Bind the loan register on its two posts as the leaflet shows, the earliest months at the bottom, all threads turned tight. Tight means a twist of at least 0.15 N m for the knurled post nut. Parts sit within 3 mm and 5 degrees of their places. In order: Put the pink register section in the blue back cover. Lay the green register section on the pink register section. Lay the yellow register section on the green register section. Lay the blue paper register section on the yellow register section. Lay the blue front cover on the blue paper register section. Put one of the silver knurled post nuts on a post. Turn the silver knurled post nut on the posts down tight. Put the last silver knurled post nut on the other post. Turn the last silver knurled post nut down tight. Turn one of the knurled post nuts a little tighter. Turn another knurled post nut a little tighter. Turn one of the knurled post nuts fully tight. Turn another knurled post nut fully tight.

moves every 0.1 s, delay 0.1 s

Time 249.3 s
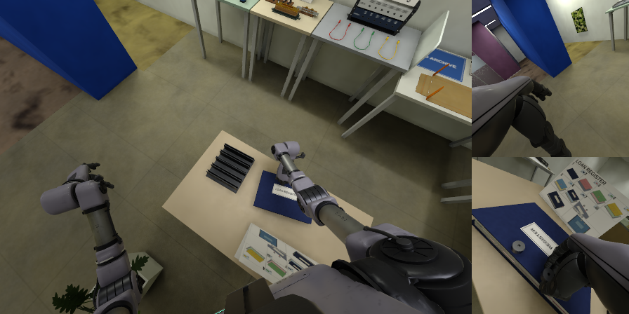C569 R569735308500600500490500401021t515525625i522562626m505560626r489540566l473538559e567645266 L360664292500599515570511430096t515512623i526395624m505394625r484394622l460398603e418642201

R499502501501512501500t501509498i500495498m500497498l500500499
R499502502501522501500t501516496i500494497m500495497r500500497l500500497
R499502502501537501500t502520495i499492497m500493496
R499501501501548500500i499491497m500492496r500500497
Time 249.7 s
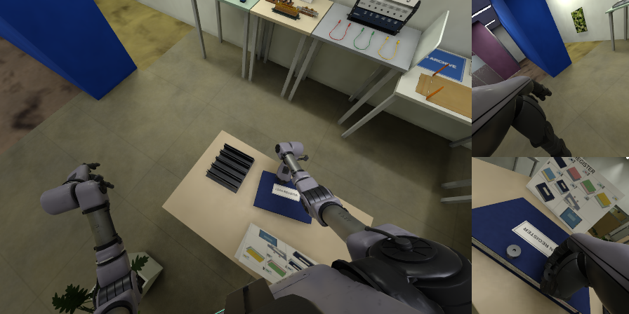C569 R570735308501600500467500406018t514527624i522559625m505560625r489540564l473538558e571645265 L360664292500599515570511430096t515512623i526395624m505394625r484394622l460398603e418642201

R500501501501553501500t503516496r500500497l500500498
R500501501501553501500m500491496l500500498
R500501501501553501500r500500497l500500498
R501501501501554501500r500501497l500500498
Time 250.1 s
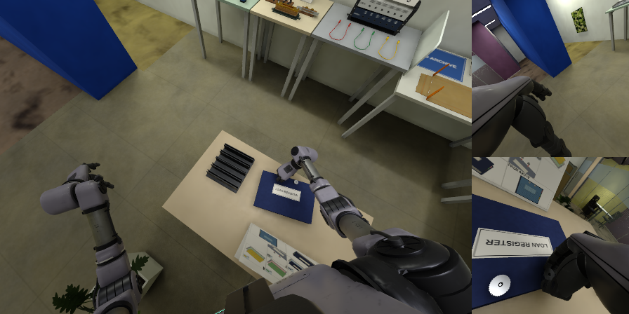C569 R569735308501600500408501461017t514528624i522559625m505560625r489540561l473538555e590646252 L360664292500599515570510430096t515512623i526395624m505394625r484394622l460398603e418642201

R501501500501554501500
R502501500502555501500r500501497l500501498
R502501500502554500500
R502501499501554500500
